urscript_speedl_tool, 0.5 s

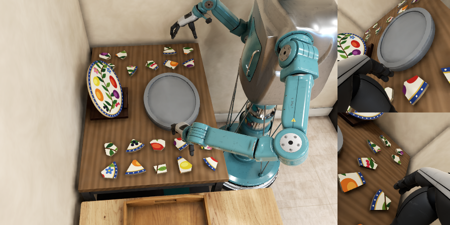R 95 990 1290, 0 100 0, -100 0 1, 96, tips 15 -12 123, 21 106 124, 4 106 125. L 75 1025 667, 0 100 0, 50 0 -87, 96, tips 15 12 123, 21 -106 124, 4 -106 125. Base. Camera 1107, 1 78 62, 100 -2 0

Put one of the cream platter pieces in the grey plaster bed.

speedl(in_tool([0.000, 0.000, 0.000, 0.00, 0.00, 0.00]), a=5) # right
rq_move(0) # right
set_thumb([0.000, 0.000, 0.000]) # right
set_index([0.000, 0.000, 0.000]) # right
set_middle([0.000, 0.000, 0.000]) # right
speedl(in_tool([0.000, 0.000, 0.000, 0.00, 0.00, 0.00]), a=5) # left
rq_move(0) # left
set_thumb([0.000, 0.000, 0.000]) # left
set_index([0.000, 0.000, 0.000]) # left
set_middle([0.000, 0.000, 0.000]) # left
set_base([-0.135, 0.096, -0.445])
